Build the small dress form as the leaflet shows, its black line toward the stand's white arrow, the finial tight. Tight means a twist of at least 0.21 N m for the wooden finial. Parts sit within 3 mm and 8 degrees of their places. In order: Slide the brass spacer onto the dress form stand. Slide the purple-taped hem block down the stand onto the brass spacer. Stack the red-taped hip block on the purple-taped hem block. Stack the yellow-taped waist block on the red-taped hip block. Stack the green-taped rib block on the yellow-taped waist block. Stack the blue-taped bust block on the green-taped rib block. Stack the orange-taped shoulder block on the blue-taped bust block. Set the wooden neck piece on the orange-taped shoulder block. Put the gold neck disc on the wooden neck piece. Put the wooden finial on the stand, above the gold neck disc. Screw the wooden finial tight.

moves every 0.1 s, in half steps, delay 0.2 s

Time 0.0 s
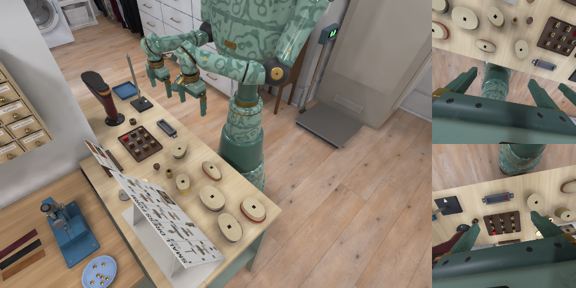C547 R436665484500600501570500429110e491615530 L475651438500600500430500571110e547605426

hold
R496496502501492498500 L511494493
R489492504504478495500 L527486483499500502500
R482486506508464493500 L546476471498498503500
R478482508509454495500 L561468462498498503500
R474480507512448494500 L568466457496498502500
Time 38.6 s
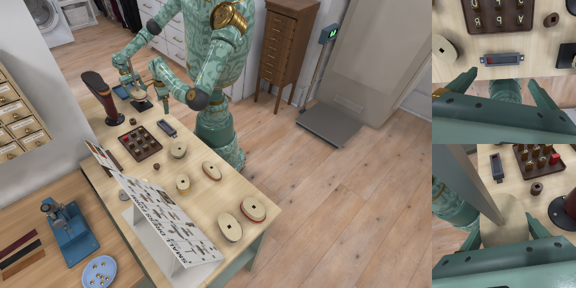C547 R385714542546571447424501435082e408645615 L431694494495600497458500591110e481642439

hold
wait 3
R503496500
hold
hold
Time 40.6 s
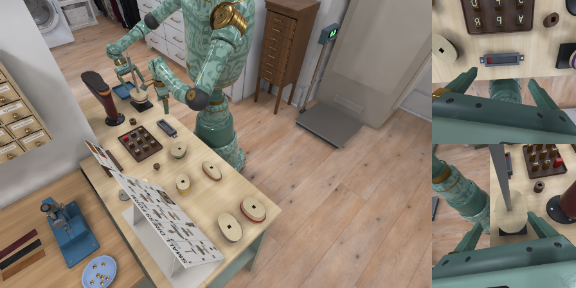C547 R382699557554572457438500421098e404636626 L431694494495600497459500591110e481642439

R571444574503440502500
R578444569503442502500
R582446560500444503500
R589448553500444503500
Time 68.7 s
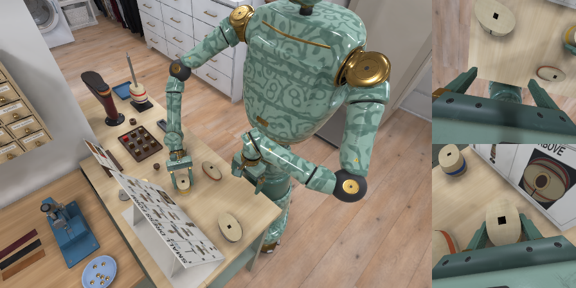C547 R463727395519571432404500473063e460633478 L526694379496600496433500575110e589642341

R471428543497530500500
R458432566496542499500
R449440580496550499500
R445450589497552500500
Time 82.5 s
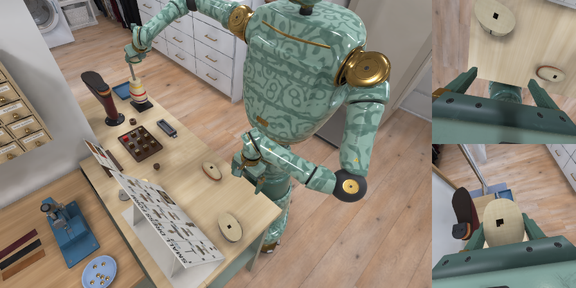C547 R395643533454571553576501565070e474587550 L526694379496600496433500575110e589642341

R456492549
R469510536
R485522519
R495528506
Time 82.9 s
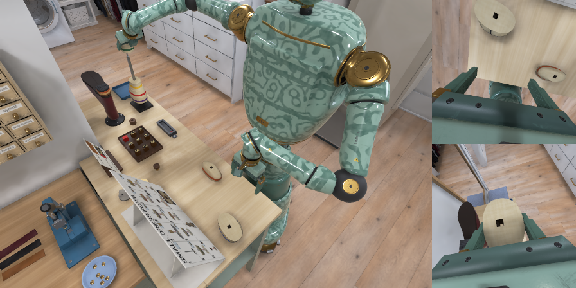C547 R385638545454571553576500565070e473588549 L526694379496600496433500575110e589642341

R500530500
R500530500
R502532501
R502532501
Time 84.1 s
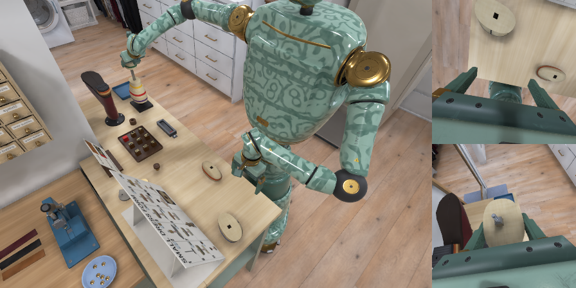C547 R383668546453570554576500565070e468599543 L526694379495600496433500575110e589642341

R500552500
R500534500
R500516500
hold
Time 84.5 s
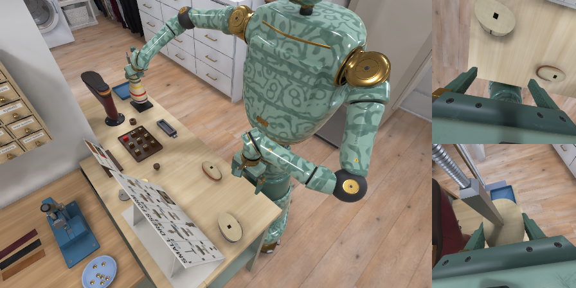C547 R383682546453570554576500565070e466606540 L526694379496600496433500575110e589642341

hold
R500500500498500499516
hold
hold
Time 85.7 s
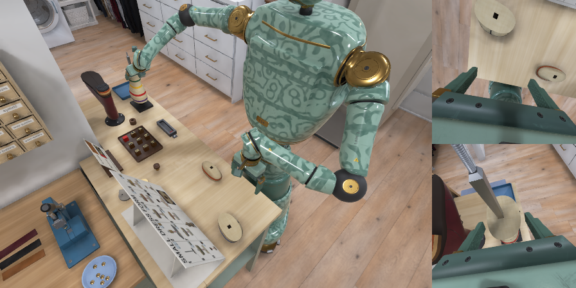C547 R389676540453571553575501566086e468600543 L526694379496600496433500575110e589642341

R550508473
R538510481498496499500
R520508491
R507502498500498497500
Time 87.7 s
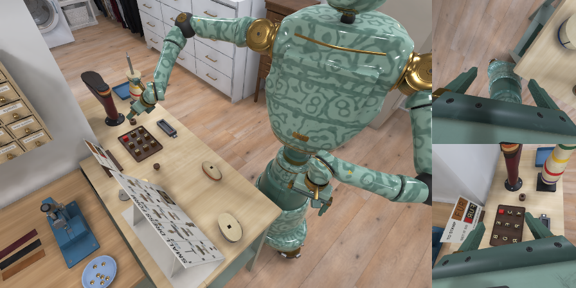C547 R406676460439572532546500589086e469595495 L575694354497600495413500549110e647642339

B504533555
B504538563
R503498500 B504540565
B503536561
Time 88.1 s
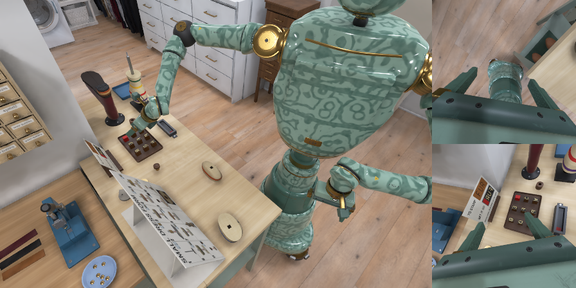C547 R415676424435572522532500595086e472595468 L598694344498600494407500536110e671642340

B503530551
B502521536
B501510517
hold
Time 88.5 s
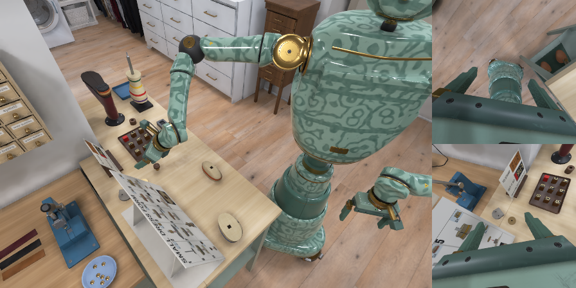C547 R429676392432572513519500598086e478596446 L621694338498600494403500523110e692642344

hold
hold
hold
hold
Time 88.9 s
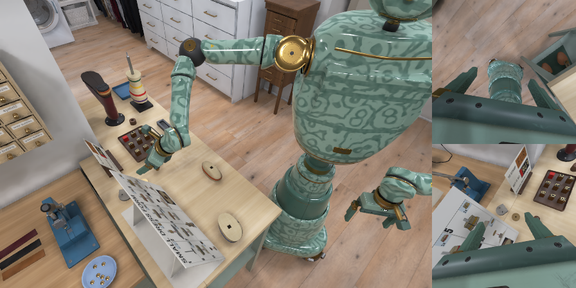C547 R430677389432572512517500599086e480596441 L623694339499600494402500521110e697642346

hold
hold
hold
hold
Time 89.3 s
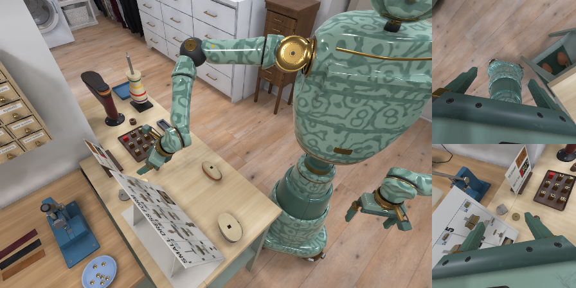C547 R430676389432572512517500599086e480596441 L623694338499600494402500521110e697642346

R523508490500506500505
R543520481500514497513
R563532469498520496500
R577536461498526496500
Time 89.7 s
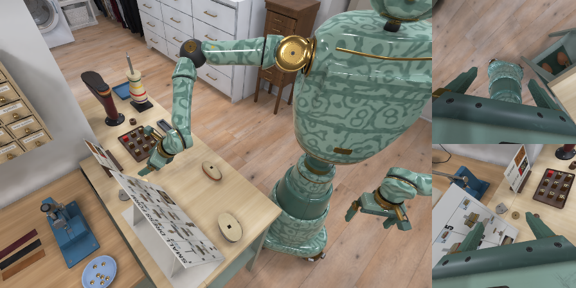C547 R435678387433573515522500598099e480599439 L624694338499600494402500521110e697642346

R586540459498528496500
R588540457498530496500
R588542457500528497500
R589540456498528496503
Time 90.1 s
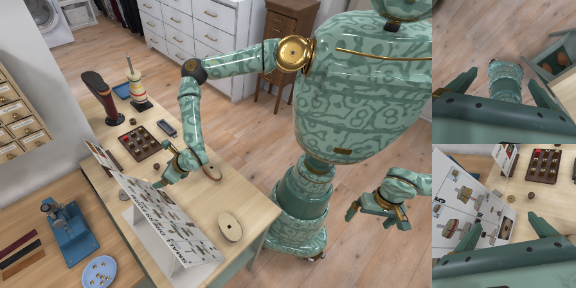C547 R450686379439575525538501592099e481608431 L624694338499600494402500521110e697642346

R590538454498528496500
R590538454498528496500
R590536451497526495500
R590534451497524495500
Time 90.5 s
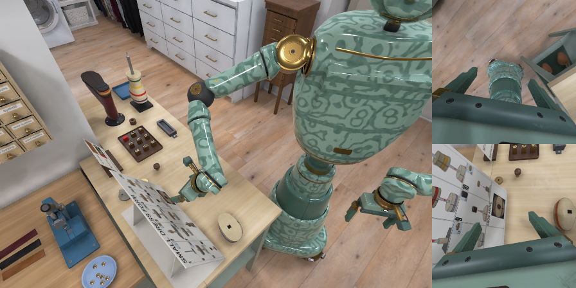C547 R471695369448577537559500581102e488625414 L624694338499600494402500521110e697642346

R591532453495524496500
R591530453495524496500
R591530453495524496500
R591530453495522496500
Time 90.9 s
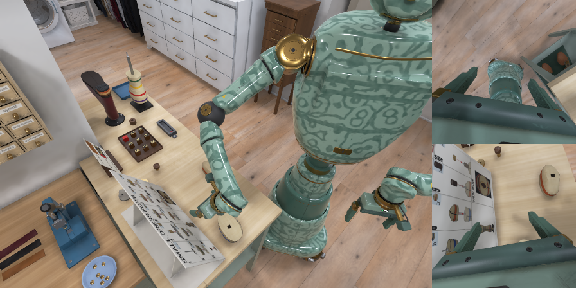C547 R490703358458580543573501569102e497633400 L624694338499600494402500521110e697642346

R588536457494522495500
R577540461494522495500
R554544477495518496500
R530540491497512498500
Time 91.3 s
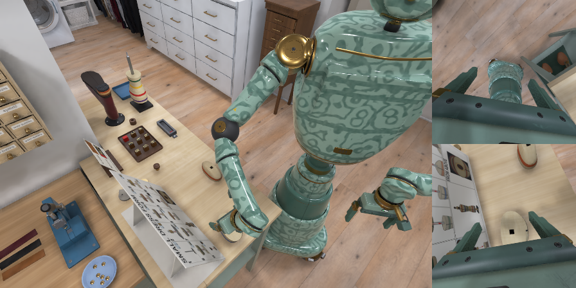C547 R506709350467582546582500557102e506637391 L624694338499600494402500521110e697642346

R511526499497506498500
R503510500
hold
hold
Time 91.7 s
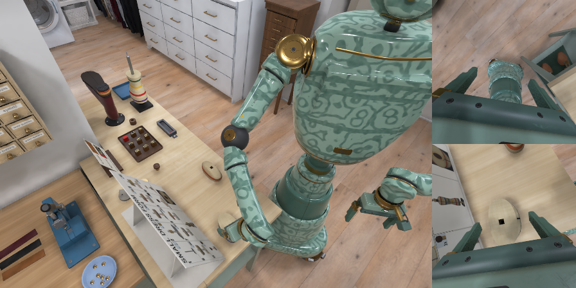C547 R512716347472584547586500551102e514641386 L624694338499600494402500521110e697642346

R494520508
R489544517
R490552515
R498548506
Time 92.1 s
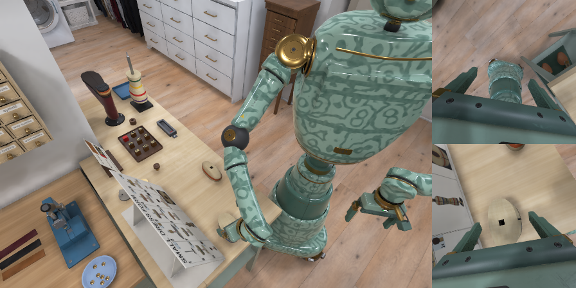C547 R511719348472584547586500551102e514642387 L624694338499600494402500521110e697642346

R502536501
R502524501
R500512500
R500504500
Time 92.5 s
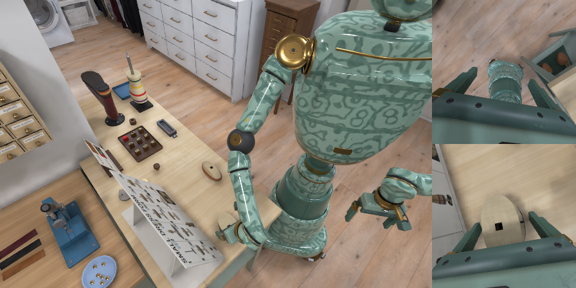C547 R511729350472584547586500551102e520645386 L624694338499600494402500521110e697642346

hold
R500498500500500500460
R500498500500500500460
R500498500500500500460
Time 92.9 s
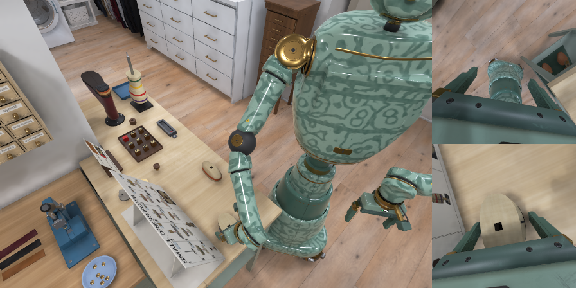C547 R511729350472584547586500551087e520645385 L624694338499600494402500521110e697642346

R499500502499500502490
R500496503499500502490
R502478501500500500490
R499458502
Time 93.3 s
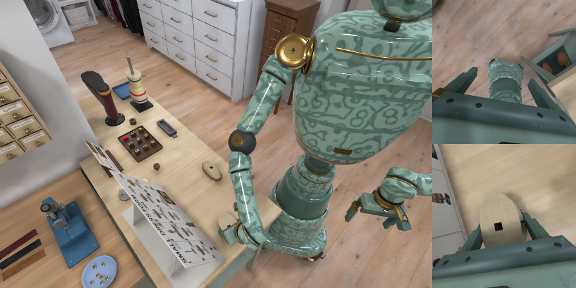C547 R511729350472584547586501551078e520645385 L624694338499600494402500521110e697642346

R483436512500498500500
R466424529502494501500
R448426546503492500500
R437432557503492500500
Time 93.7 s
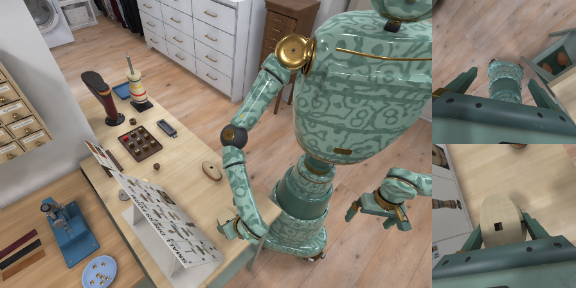C547 R507717352470584546585501553078e509642392 L624694338499600494402500521110e697642346

R432438563504492501500
R431442565503492502500
R429444566502492501500
R430444569503492500500
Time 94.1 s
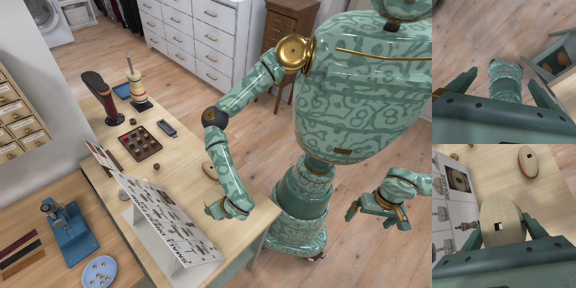C547 R496705363467583545582501558078e497635402 L624694338499600494402500521110e697642346

R430446569503492500500
R431446570502492501500
R432446569502490501500
R432446569502490501500
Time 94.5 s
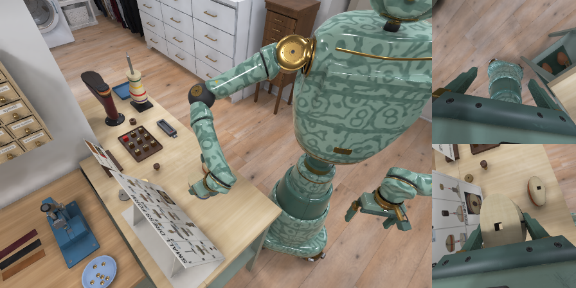C547 R479692379464583543577501563078e484620421 L624694338499600494402500521110e697642346

R435446569500490500500
R435442569500490500500
R437442570501490498500
R437442570500490500500
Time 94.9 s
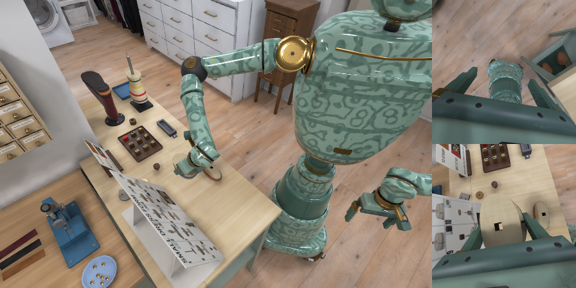C547 R465681394460583540572501570078e480602436 L624694338499600494402500521110e697642346

R438442568500490500500
R440442569500490500500
R438440571500490500500e524418553
R440440569500488500500
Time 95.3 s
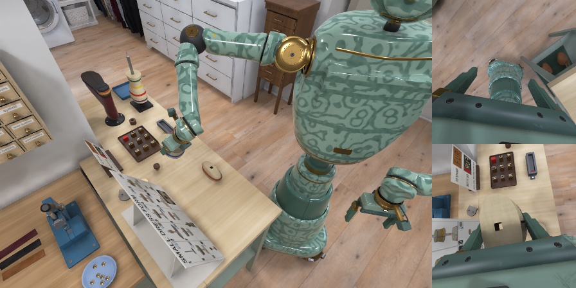C547 R451669408457583536566501575078e482582447 L624694338499600494402500521110e697642346

R440440569500488500500
R442440569500488500500
R445440566500488500500
R449444561500488500500
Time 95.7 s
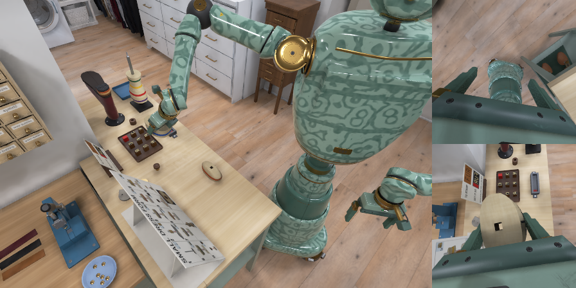C547 R438656423455583532559501581078e489567458 L624694338499600494402500521110e697642346

R457454550500490500500
R471468536500492500500e520488526
R485484519500494500500e510498516
R495494506e504502508
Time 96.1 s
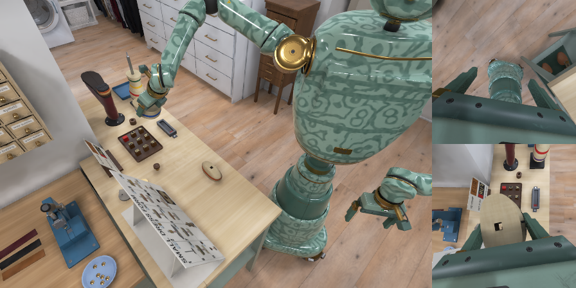C547 R430647434453583529553501585078e495561465 L624694339499600494402500521110e697642346

hold
hold
hold
B499497497
B497492493
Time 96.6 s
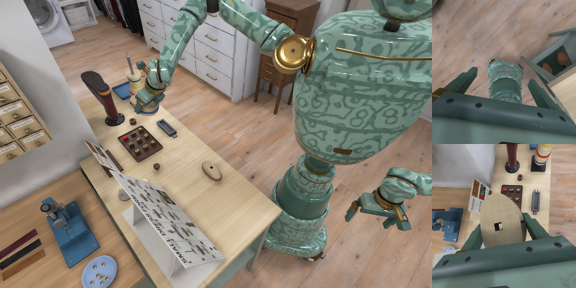C547 R429646435452583528552501586078e495562466 L624694338499600494402500521110e697642346

B495486487
B493480482
B491475478
B489470474
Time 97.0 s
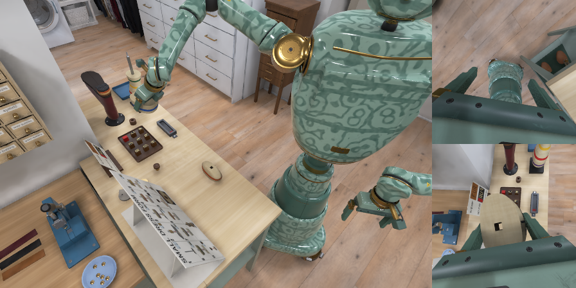C547 R426646442453583530554501584078e492562473 L618694340498600494403500524110e689642346

B488467471
B487465468
B487463467
B486462466
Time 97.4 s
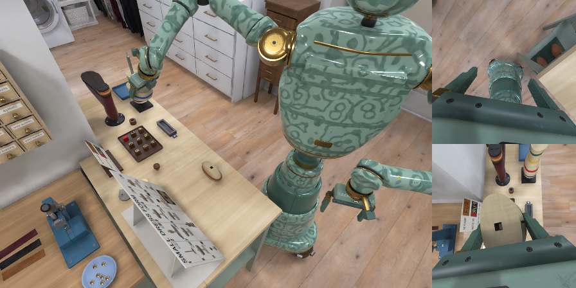C547 R418646461455583533560501580078e486562486 L602694347498600494405500530110e676642348

B486463466
B486464467
B488465469
B489469472
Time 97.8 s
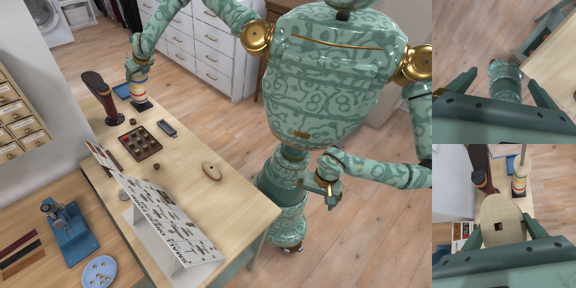C547 R407646494459583537568501573078e478562514 L578694360498600494409500541110e649642353

B490473476
B492478480
R504496498500500500500 B494483485
B496489490
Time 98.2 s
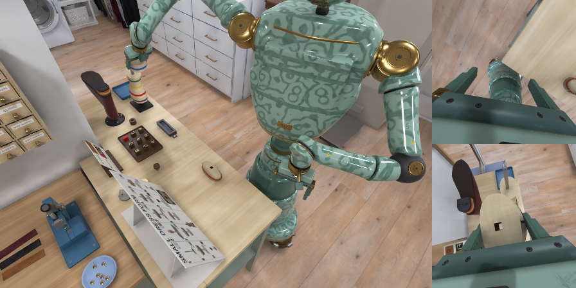C547 R402646516462583540573501568078e475562528 L563694370497600495412500547110e636642357

B498494495
hold
hold
hold
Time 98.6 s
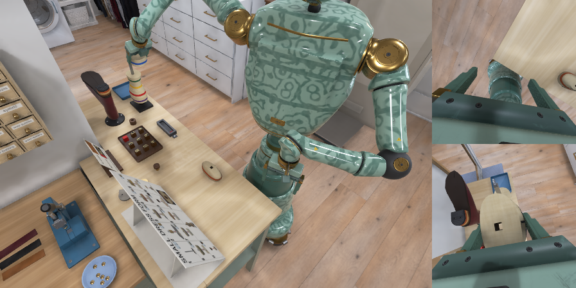C547 R401646526463583541576501566078e474562536 L557694375497600495413500550110e629642360

hold
R500498503
hold
hold
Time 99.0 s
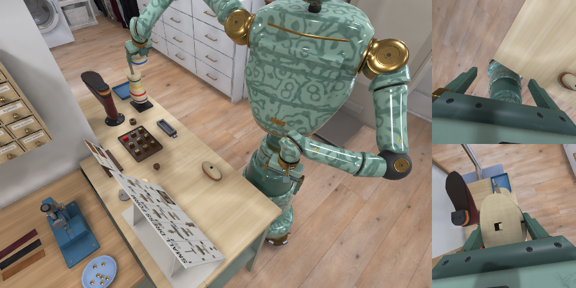C547 R401646526463583541575501566078e474562536 L557694375497600495413500550110e629642359

hold
hold
R495474506
R488452516
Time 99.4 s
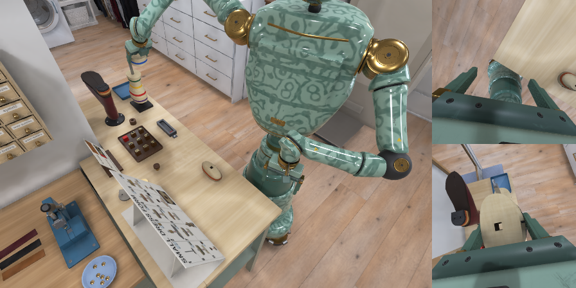C547 R401646526463583541576501566078e474562536 L557694375497600495413500550110e629642359

R468452541
R447466563
R437486573
R440502569500500500500
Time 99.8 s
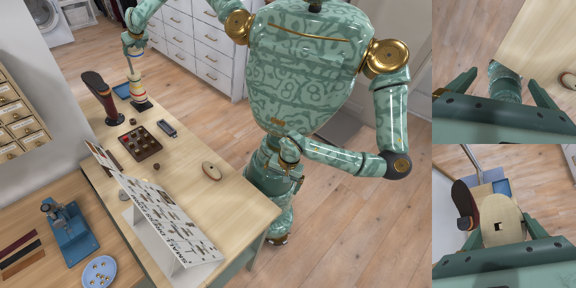C547 R395637534464584541576501566078e475561536 L557694375497600495413500550110e629642359

R455512554
R469518536
R483524518
R495530506
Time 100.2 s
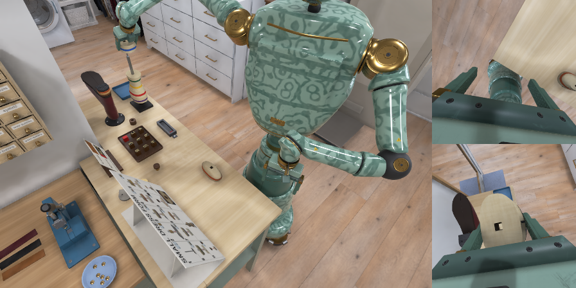C547 R385639546464584541576500565078e471567536 L557694375497600495413500550110e629642359

R500532500e494516501
R502530501
R500530500
R501532498
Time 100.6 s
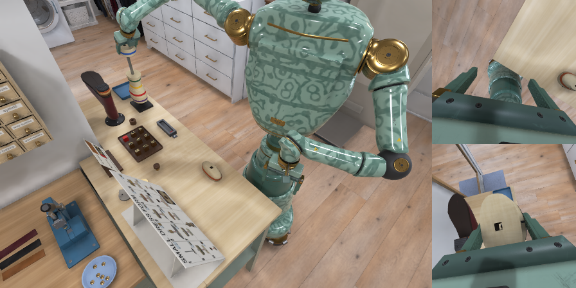C547 R384646547464584541576501566078e469571535 L557694375497600495413500550110e629642359

R501536498
R502542501
R500558500
R501572498
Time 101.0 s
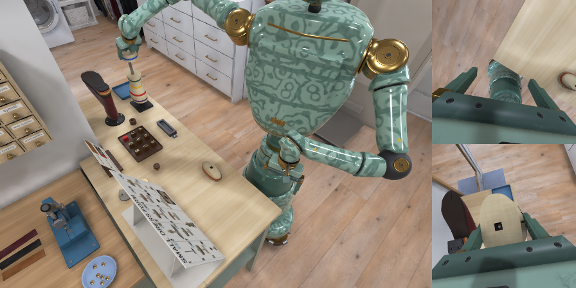C547 R384653547464583541576501565078e467573534 L557694375497600495413500550110e629642359

R500578500
R500570500
R503552500
R502534501
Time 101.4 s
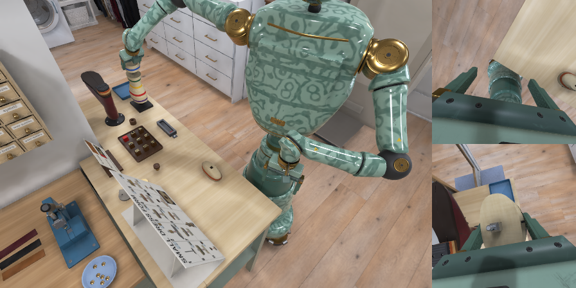C547 R384670547464584541576501566078e461581530 L557694375497600495413500550110e629642359

R500516500
hold
hold
hold
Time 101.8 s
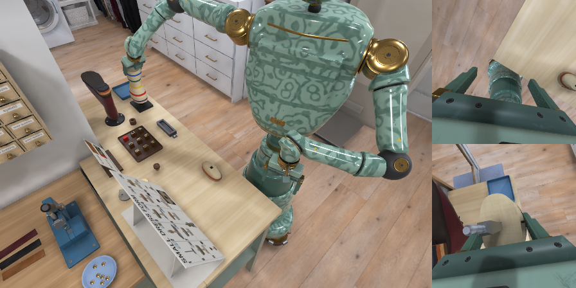C547 R384674547464583541575501566078e460583528 L557694375497600495413500550110e629642359

R502500501500500500516
hold
hold
hold
R506486492
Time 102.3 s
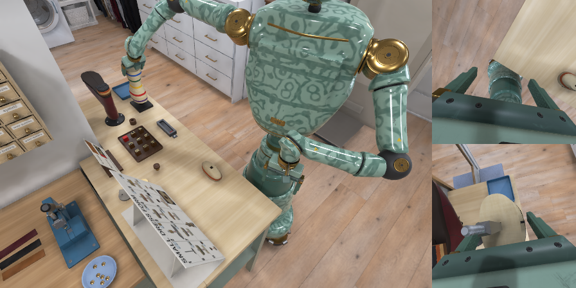C547 R384675547464583541575500566094e460583529 L557694375497600495413500550110e629642359

R515466481
R528448468
R543442452e534456527
R555458437502500501497e531462522
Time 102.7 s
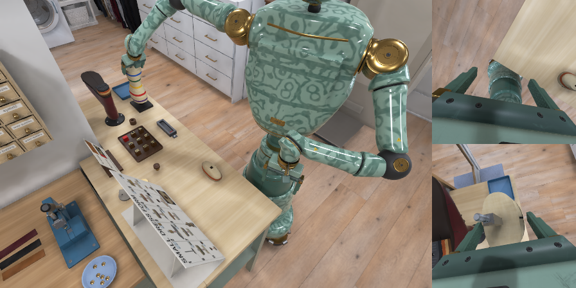C547 R386670544463583541575500566094e461580530 L557694375497600495413500550110e629642359

R564490426502500501497e517478511
R568516418502502501500
R567530415502502501500
R569538417502500501500
